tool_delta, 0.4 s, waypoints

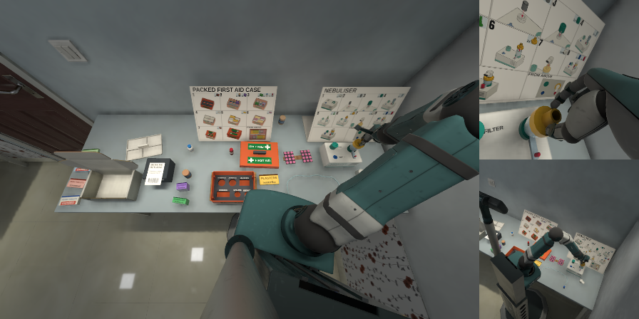R 586 658 388, 3 100 1, 72 -3 69, 13, tips 10 28 124, 22 66 126, 7 45 70. Base. Camera 822, 0 92 40, 100 0 0

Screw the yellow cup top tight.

R500500500500500500487t499516499i502484497m500500499 B500500500
